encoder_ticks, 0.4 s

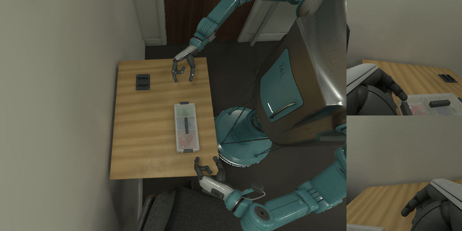R joints 36 58 -52 119 51 -23 73, 467 -107 108, -2 85 -53, 100 2 0, 30, tips 15 16 124, 15 78 126, 6 43 74. L joints -6 19 24 125 78 -74 18, 395 231 110, 1 -85 -53, -100 -2 0, 30, tips 15 -15 124, 15 -78 126, 6 -43 75. Torso joints 264. Base. Camera 508 278 737, 1 -33 -94, -100 2 -1
2453,2703,1461,3403,2634,1788,2881,30,15,16,124,15,78,126,6,43,74,1982,2269,2324,3465,2930,1209,2256,30,15,-15,124,15,-78,126,6,-43,75,264,0,0,2048

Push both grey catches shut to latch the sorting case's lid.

done
